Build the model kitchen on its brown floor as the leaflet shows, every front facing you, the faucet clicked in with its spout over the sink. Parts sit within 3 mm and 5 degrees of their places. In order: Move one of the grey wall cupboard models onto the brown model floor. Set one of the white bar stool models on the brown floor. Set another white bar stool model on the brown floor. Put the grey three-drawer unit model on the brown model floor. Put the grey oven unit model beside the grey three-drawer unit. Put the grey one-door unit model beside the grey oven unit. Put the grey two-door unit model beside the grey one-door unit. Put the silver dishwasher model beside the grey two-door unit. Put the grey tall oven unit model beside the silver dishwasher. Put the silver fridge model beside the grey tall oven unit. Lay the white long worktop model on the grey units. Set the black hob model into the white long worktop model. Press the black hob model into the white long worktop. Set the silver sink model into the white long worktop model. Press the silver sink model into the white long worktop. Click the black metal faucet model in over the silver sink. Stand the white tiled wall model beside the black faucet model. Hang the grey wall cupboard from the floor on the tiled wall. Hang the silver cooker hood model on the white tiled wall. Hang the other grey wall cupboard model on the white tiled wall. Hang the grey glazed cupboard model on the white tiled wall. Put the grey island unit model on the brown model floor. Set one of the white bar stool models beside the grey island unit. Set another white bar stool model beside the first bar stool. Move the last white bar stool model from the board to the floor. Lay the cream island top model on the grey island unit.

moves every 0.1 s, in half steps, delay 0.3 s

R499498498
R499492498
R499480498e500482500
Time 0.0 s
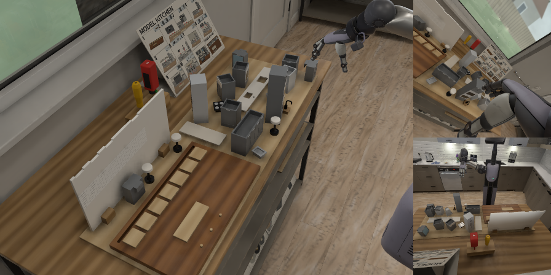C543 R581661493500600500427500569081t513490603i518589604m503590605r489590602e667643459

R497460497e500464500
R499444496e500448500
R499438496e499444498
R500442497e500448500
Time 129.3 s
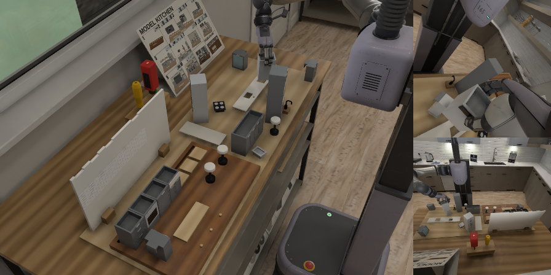C543 R545700561500600501497501400049t513509604i520571606m505571605r492535547e615653599

R438490455501572502500
R437488454501572502500e474474488
R437488454501572502500
R437488454500572503500
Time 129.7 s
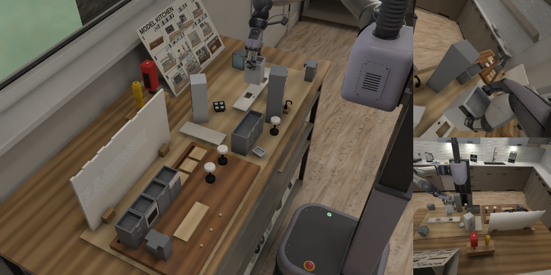C543 R534698553501600500455500411049t513509604i520571606m505571605r492535547e613650598

R438488455500570503500
R441488456500566503500t500515498m500494499r499501499
R445490460501562502500
R457492468501550502500e455464462
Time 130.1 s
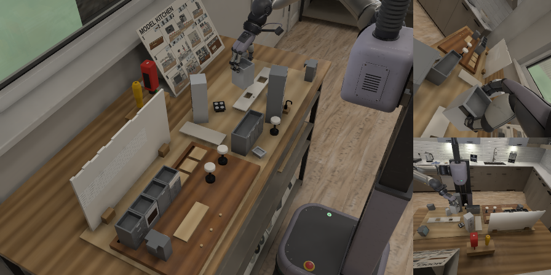C543 R523697546501600500421501438049t513509604i520571606m505571605r492535547e607644595

R468494478501538502500
R483496486
hold
R500498497500502500500
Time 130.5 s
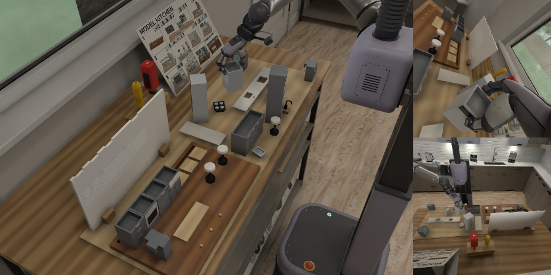C543 R514696540501600501405501469049t512509604i520571606m505571605r491536546e598635588

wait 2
R500498497
hold
B500503500
B498511500
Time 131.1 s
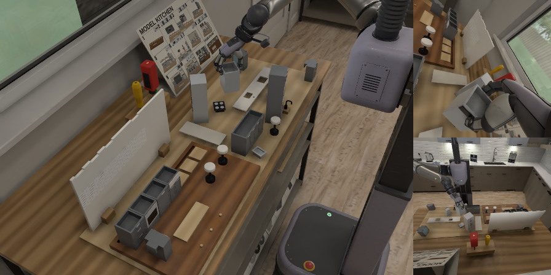C543 R513695539500600500403500475049t512509604i520571606m505571605r491536546e595634587

B496523500
B493536500
B491547500
B490556500
R502496496 B489562500
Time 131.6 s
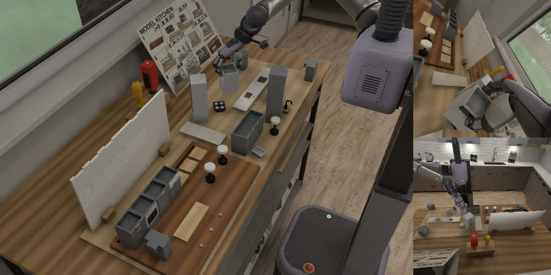C543 R511695536500600500403500475049t512509604i520571606m505571605r491536546e594634582

B489565500
B488566500
B488565500
B489561500
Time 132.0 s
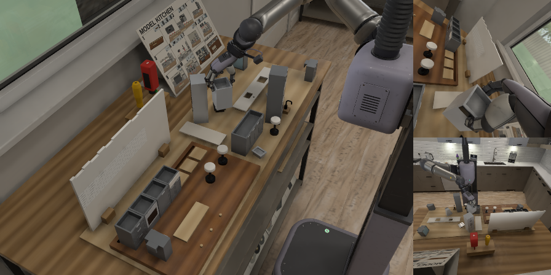C543 R504695513500600500403500475049t512509604i520571606m505571605r491536546e586634561

Rt502515499m500493499 B491554500
B492545500
B493535500
B496523500
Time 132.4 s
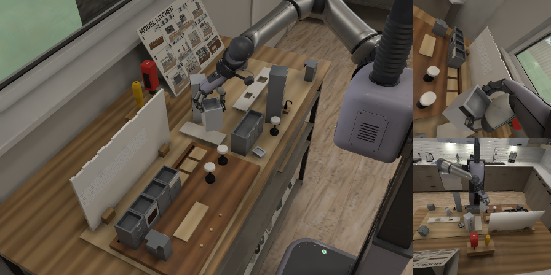C543 R495695487500600501403501475049t512509604i520571606m505571605r491536546e578634535

B498511500
hold
hold
hold
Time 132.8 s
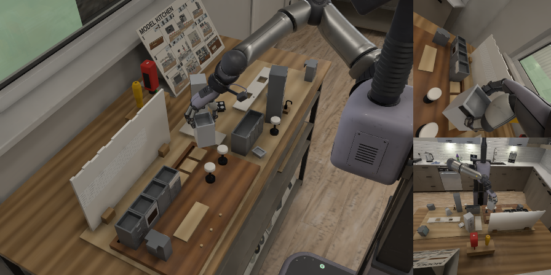C543 R490695471500600501403501475049t513509605i520571606m506571605r491536546e573634520

hold
hold
R491502489500510500500
R481506484500522500500
